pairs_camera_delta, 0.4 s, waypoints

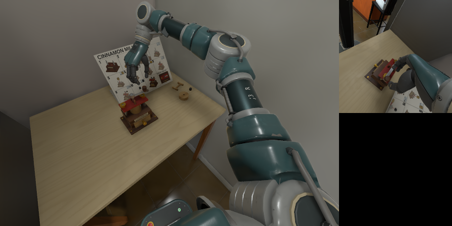R -123 -153 546, 5 65 76, -64 60 -47, 40, tips 15 20 124, 24 74 125, 6 74 125, -10 40 65, -22 39 59. Base. Camera 553, 0 -64 -77

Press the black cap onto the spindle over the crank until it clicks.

position x=+81 y=-10 z=+80 rotation rx=+4.0 ry=+18.5 rz=+26.6 grip=+1 thumb thumb_x=+0 thumb_y=+1 thumb_z=+0 index index_x=+0 index_y=+0 index_z=+0 middle middle_x=+0 middle_y=+0 middle_z=+0 ring ring_x=+0 ring_y=+0 ring_z=+1 little little_x=+0 little_y=+0 little_z=+0 | base forward=+0 left=+0 turn_left=+0.0
